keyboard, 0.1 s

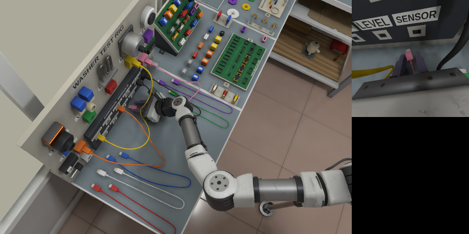R -67 1078 493, -78 58 24, 29 0 96, 27. Camera 1095, 8 92 39, 100 -9 0

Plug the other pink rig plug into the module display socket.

> f1
